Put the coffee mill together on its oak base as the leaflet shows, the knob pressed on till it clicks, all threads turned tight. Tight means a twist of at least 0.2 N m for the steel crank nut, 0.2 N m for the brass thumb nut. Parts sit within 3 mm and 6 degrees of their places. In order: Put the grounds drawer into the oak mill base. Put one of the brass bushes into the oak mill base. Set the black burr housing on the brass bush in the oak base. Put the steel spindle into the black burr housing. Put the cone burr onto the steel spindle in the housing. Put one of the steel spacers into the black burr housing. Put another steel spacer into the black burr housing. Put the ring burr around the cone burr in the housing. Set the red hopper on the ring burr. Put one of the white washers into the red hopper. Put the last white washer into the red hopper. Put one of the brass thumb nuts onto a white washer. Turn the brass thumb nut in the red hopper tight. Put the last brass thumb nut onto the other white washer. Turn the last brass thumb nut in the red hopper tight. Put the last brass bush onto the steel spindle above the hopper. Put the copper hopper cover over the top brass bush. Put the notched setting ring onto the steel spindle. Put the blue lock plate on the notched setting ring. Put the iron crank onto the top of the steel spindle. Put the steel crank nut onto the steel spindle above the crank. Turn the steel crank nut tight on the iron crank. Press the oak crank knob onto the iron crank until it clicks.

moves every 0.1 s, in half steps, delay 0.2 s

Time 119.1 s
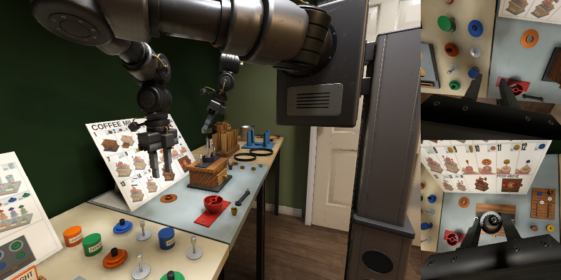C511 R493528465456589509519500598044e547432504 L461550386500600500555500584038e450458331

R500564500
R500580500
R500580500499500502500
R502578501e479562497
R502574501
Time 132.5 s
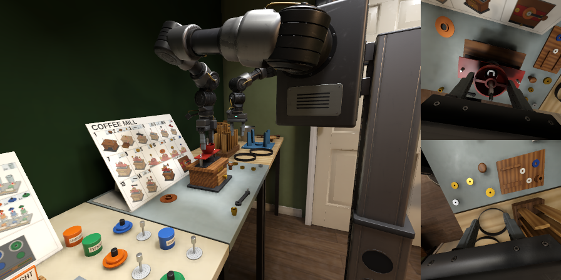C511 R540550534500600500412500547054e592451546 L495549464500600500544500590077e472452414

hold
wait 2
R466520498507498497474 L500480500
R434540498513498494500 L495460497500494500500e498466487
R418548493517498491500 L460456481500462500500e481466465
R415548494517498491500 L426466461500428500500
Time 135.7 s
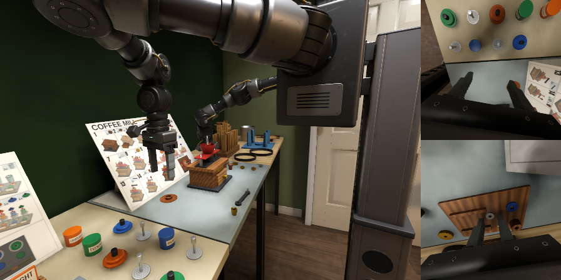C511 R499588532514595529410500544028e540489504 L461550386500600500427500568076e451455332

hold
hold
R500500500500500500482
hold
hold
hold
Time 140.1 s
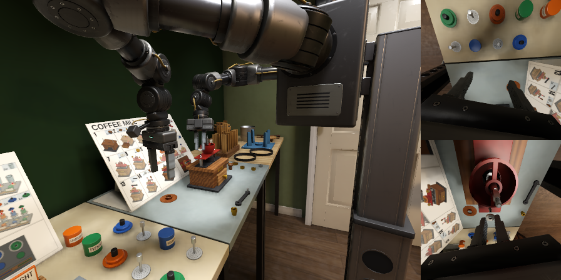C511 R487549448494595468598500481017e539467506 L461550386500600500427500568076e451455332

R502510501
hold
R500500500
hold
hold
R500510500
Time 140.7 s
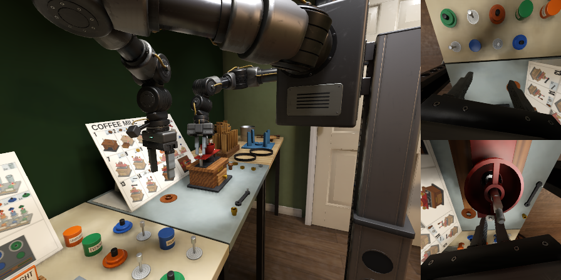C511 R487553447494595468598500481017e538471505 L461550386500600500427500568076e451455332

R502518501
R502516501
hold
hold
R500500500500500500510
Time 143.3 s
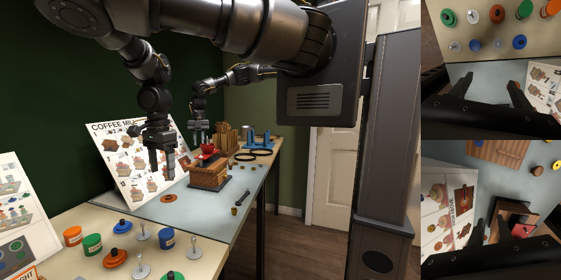C511 R484555498500598480600501502027e544464513 L461550386500600500427500568076e451455332

R532554603535444512500e526516534
R531554605535444516500e540524550
R527556602533444519500e554532565
R524556596532444521500e569544571 Le500500500
R524556589526446523500e580556573
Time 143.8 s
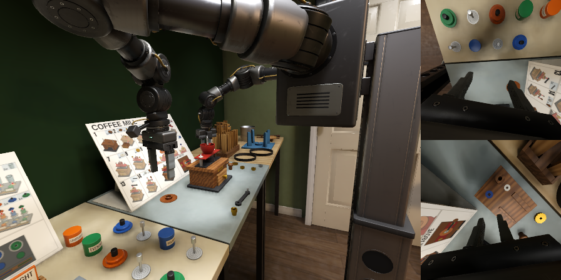C511 R492570525493599511586501552027e548467519 L461550386500600500427500568076e451455332

R519548570517466515500e567554552
R515542549
R506524522501498503500
R500510504
hold
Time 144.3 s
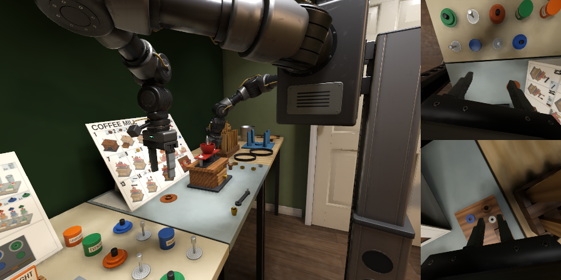C511 R497583544476595521566500575027e563479532 L461550386500600500427500568076e451454332

hold
hold
R501520498
R499536497
R499534497
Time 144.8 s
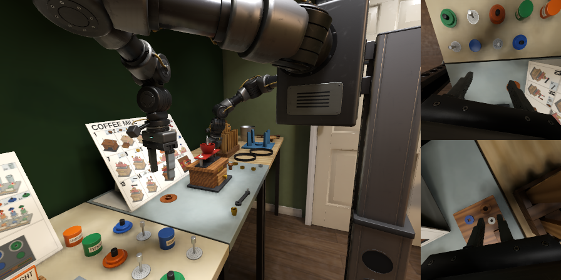C511 R497583544476595521566500575027e564480533 L461550386500600500427500568076e451454332

R498520499
hold
hold
hold
R502500501500500500482
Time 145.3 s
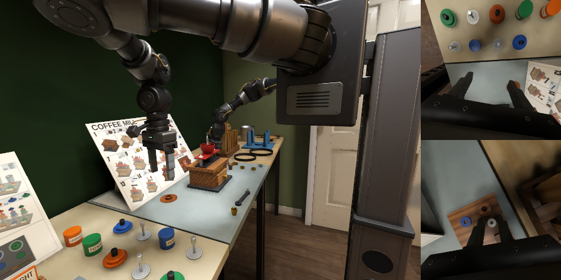C511 R497589543476595521566500575027e563485531 L461550386500600500427500568076e451454332

hold
hold
hold
hold
hold
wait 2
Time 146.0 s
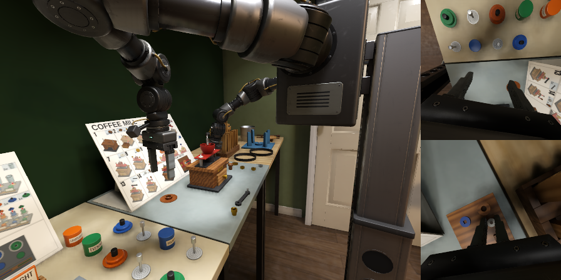C511 R497589543476595521566500575017e563485531 L461550386500600500427500568076e451454332

R500470500
R500442493502496501500
R504432463500476500500
R508440428501454498500
R508442412501442498500
R507442406500440500500e508442507
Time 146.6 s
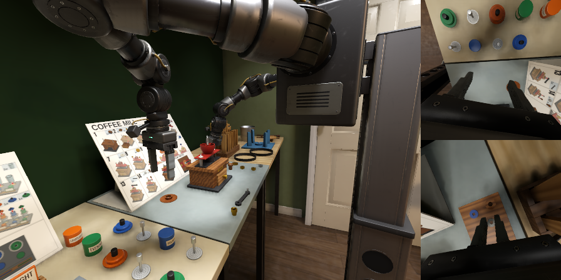C511 R498579538473595519557500582017e565478534 L461550386500600500427500568076e451454332

R509442407498440499500
R510442406498440499500
R510442408498440499500
R510444408498440499500
R510444408498438499500
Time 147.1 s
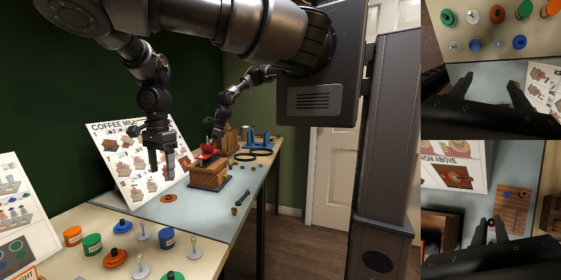C511 R500563514467594503507499600017e567464536 L461550386500600500427500568076e451455332

R511444407498440499500
R511444407500440500500e484452479
R510448408500444500500e480452474
R507464425500464500500e479468476
R507484446498486499500e480484479
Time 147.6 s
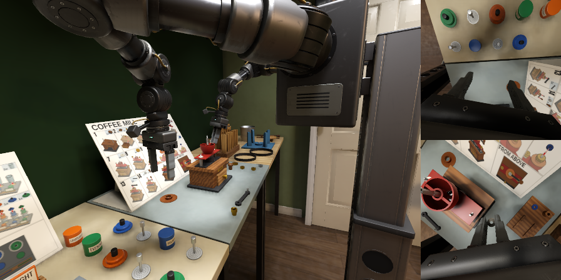C511 R502549490471595486454499589017e565452533 L461550386500600500427500568076e451455332

R505496473e488496488
hold
hold
hold
hold
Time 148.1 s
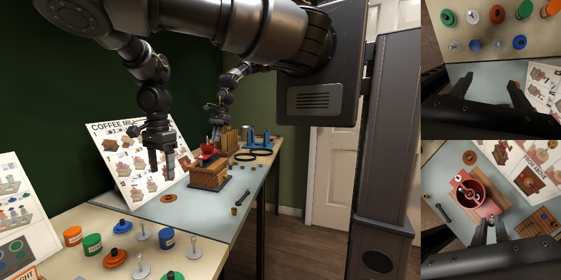C511 R503545480473595482444500583017e562447528 L461550386500600500427500568076e451455332

R491514495
R484528493
R487530495
R494520499
R501516498
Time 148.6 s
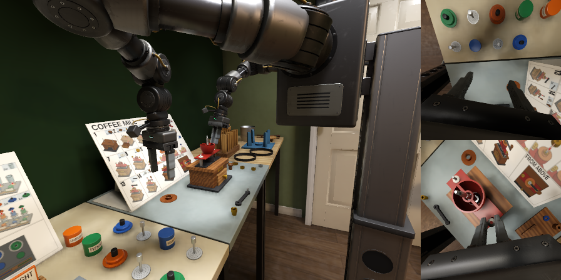C511 R502549479473595482445500583017e560450527 L461550386500600500427500568076e451455332

R503514499
hold
R500504500
hold
hold
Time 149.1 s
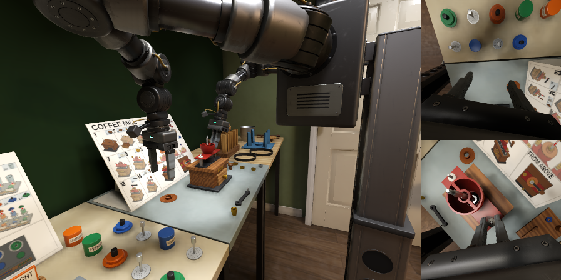C511 R501553479473595482445500583017e558453527 L461550386500600500427500568076e451455332

hold
R500508500
R500518500
R500516500
hold
R502500501
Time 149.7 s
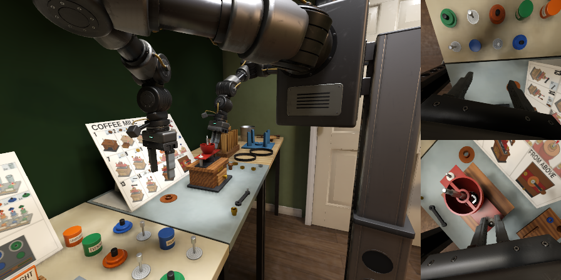C511 R501555479473595482445500583017e558455527 L461550386500600500427500568076e451455332

hold
hold
R500500500500500500510
hold
hold
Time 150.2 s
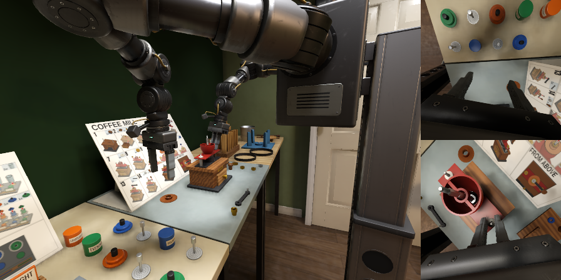C511 R501555479473595482445500583017e558455527 L461550386500600500427500568076e451455332

hold
R500494500
R500484500
R518480506501502498511
R546486516502506497500
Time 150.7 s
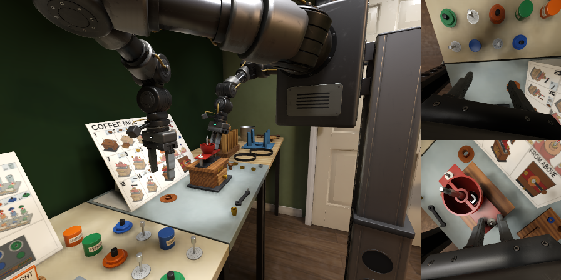C511 R501555479473595482445500583027e558455527 L461550386500600500427500568076e451455332

R572504524503510495500
R582528530504512493500
R583546528504512493500e530520527
R581554527504512493500e534540532
R580554526504512493500e543556537
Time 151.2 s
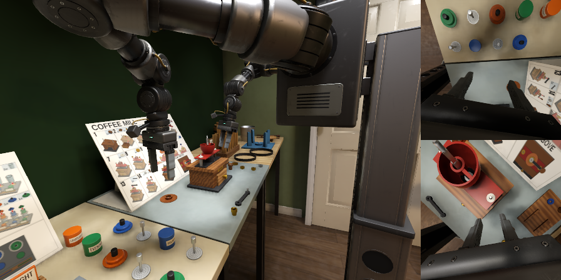C511 R516556484475596486451500587038e565453532 L461550386500600500427500568076e451455332

R581554527504512493500e545556534
R583554528502512492500e554562534
R583552528502512492500e557560534
R583554528504512493500e556558527
R580558526504510493500e561566522
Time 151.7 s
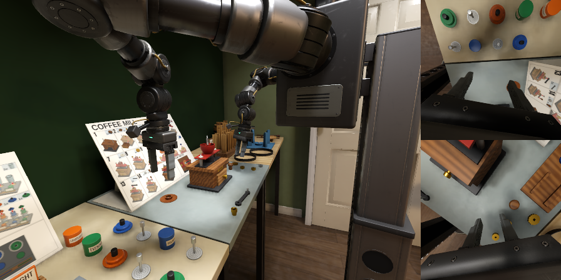C511 R537570492480598491461500592038e576467541 L461550386500600500427500568076e451455332

R568554522501508494500e561562518
R546546516
R527532509
R510514503
hold
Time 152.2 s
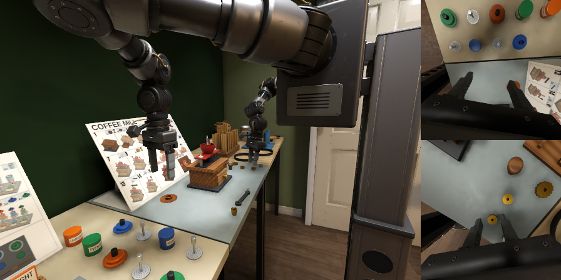C511 R554583497484599494467500594038e591481547 L461550386500600500427500568076e451455332

hold
hold
R502520501
R502538504500498500500
R503536502500496500500
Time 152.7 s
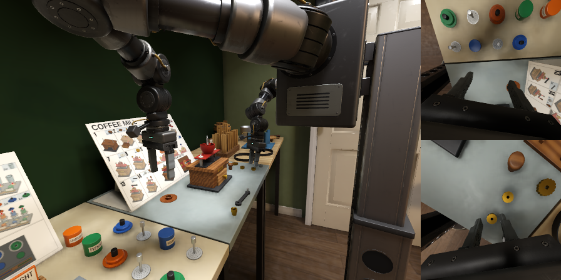C511 R554585497484599494467500594038e593483547 L461550386500600500427500568076e451455332

R499518502
R498506499
hold
hold
R502500501500500500477
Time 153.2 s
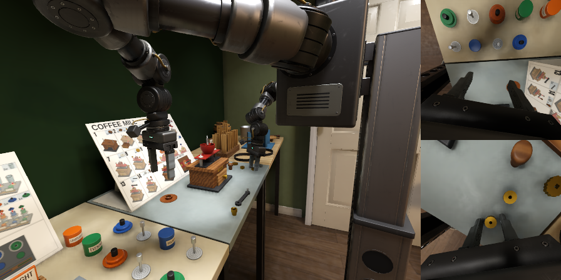C511 R555591498484599494465500594038e594488547 L461550386500600500427500568076e451455332

hold
hold
hold
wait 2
R500472500
R496442495
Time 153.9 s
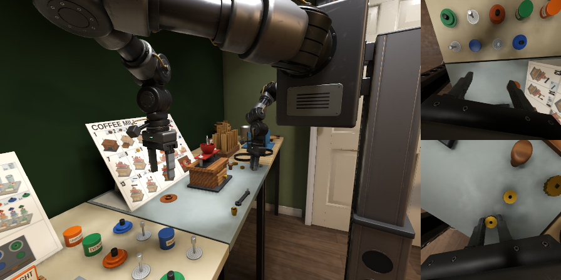C511 R555591498484599494465500594024e594488547 L461550386500600500427500568076e451455332

R472428472500490500500
R448432446501478498500e410446475
R435432433501474498500e394442463
R431434431501472498500e398442456
R433434432500472500500e410444451
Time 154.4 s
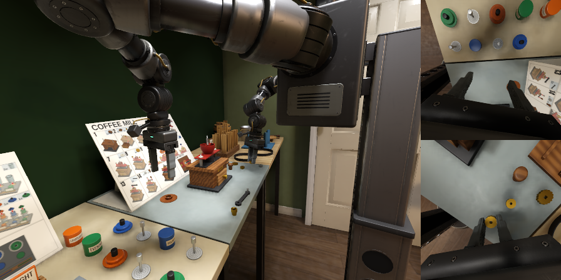C511 R550578493484599493459500591024e585479545 L461550386500600500427500568076e451455332

R435434433500472500500e418444446
R437432434499474502500e429442446
R435434433499474502500
R435434433500474500500
R433434432500472500500
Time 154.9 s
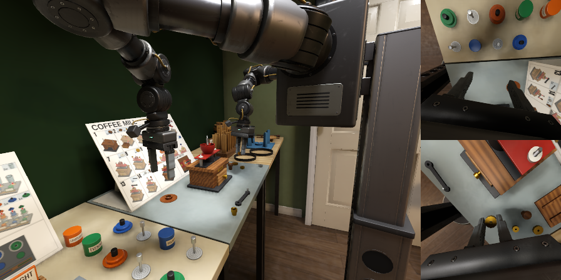C511 R532561475487599490438500578024e562463532 L461550386500600500427500568076e451455332

R432434434500472500500
R433438437500474500500
R424446443500474500500e458460433
R413460451499472502500e459470432
R401484467499472502500
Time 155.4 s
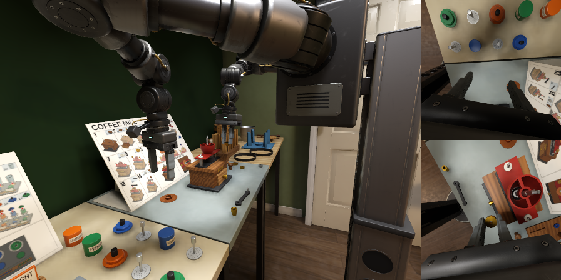C511 R515544458490599487421500561024e548450516 L461550386500600500427500568076e451455332

R398508484499476502500
R417526495500486500500
R446532501500494500500
R476522502
R493508503
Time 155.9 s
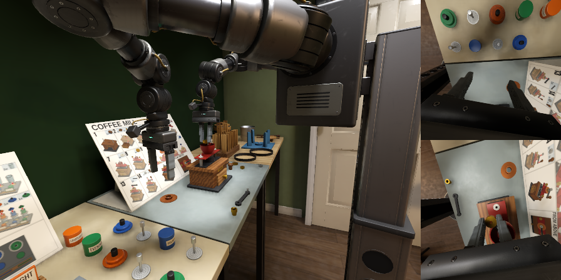C511 R491541450493599485410500543024e538449500 L461550386500600500427500568076e451455332

hold
hold
hold
R496520491
R494536483
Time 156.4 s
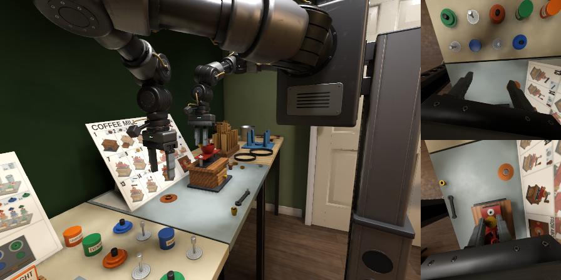C511 R488544451493599485409500542024e536451498 L461550386500600500427500568076e451455332

R497534486
R499522495
R500516500
R502514501
R502512501
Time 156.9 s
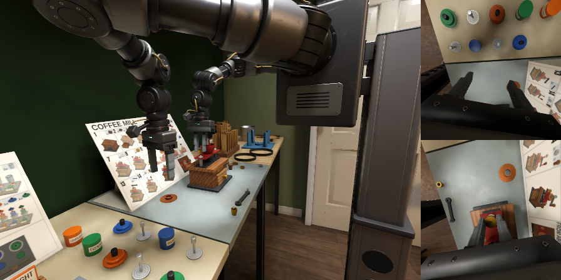C511 R487550448493599485409500542024e534456495 L461550386500600500427500568076e451455332

R500510500
R500506500
hold
hold
hold
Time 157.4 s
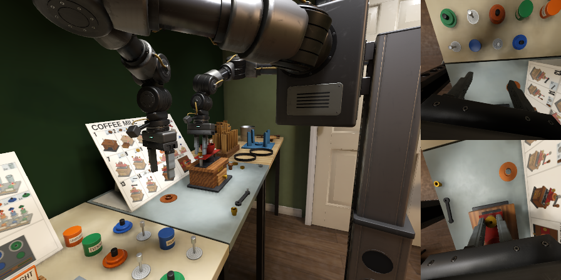C511 R487553448493599485409500542024e534458495 L461550386500600500427500568076e451455332

R500504500500500500511
hold
hold
hold
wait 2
R502498501505500499500
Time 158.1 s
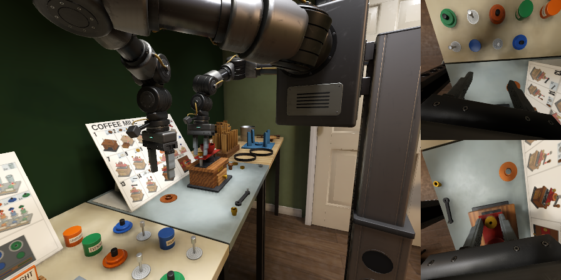C511 R487553448493599485409500542035e534458495 L461550386500600500427500568076e451455332

R502498501512500495500
R502500501518500492500
R501500503522500490500
R501500503518500492500
hold
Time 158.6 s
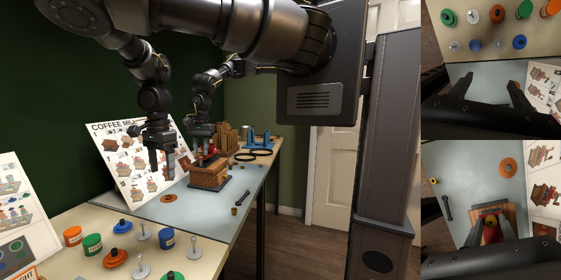C511 R487553449496600492409500542035e532457490 L461550386500600500427500568076e451455332

hold
hold
hold
R501500498500500500480
hold
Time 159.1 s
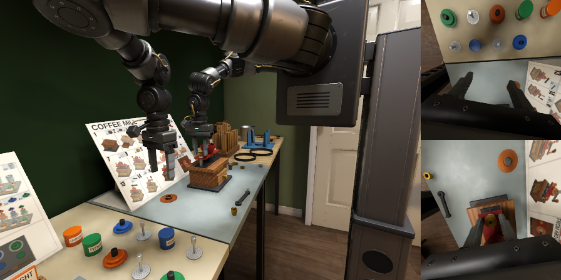C511 R487553449500600500409499542035e530456484 L461550386500600500427500568076e451455332

hold
hold
hold
hold
hold
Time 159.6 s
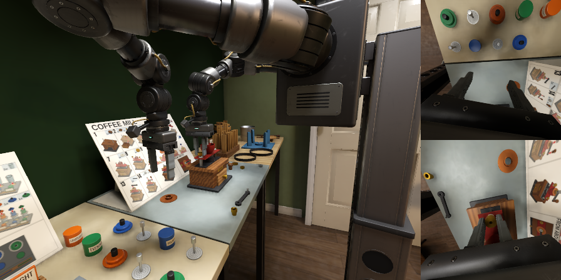C511 R487553449500600500409500542024e530456484 L461550386500600500427500568076e451455332

R500500500
R500502500500508500500
R500502500500546500500
R500502500500588500500
R500502500500612500500
R500502500500616500500
